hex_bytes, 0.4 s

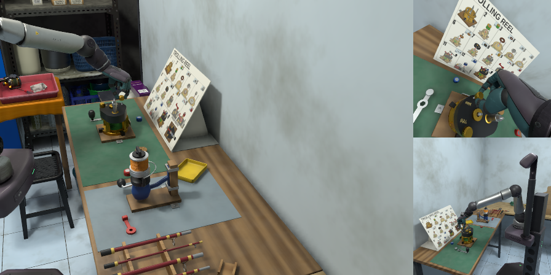R -315 647 1502, 0 100 0, 98 0 20, 7, tips 15 31 124, 15 61 125, 7 45 63, -10 43 56, -22 42 50. Base. Camera 794, 1 48 88, 100 -3 0

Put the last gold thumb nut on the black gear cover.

80C7E98126F17FD7FCFFF8178047FE800800800800800800800800800800800800800800800
